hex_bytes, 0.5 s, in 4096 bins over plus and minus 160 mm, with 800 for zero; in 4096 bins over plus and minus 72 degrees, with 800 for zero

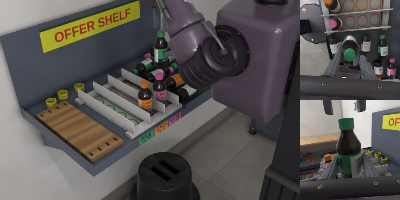R 36 558 1158, -86 1 -51, -51 0 86, 48. L 30 457 1156, 0 100 0, -58 0 82, 42. Base. Camera 743, -1 56 83, 100 2 0

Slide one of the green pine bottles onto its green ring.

7FC7FC803800800800A058078079508008008009E1800800800
